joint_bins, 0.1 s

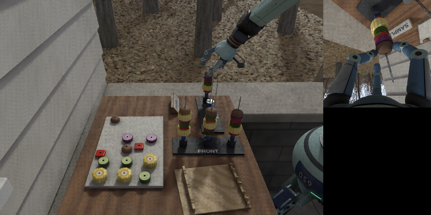R joints 81 18 113 58 32 -120, 147 -528 171, 37 -38 -85, 92 -1 40, 45, tips 0 -8 146, 40 23 147, -33 19 147. Torso joints 211. Base. Camera 724 314 656, -31 -76 -57, -92 38 -1

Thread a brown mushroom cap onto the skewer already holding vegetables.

128 128 128 128 128 128 55 128 128 128 128 128 128 128 128 128 128 128 128 128
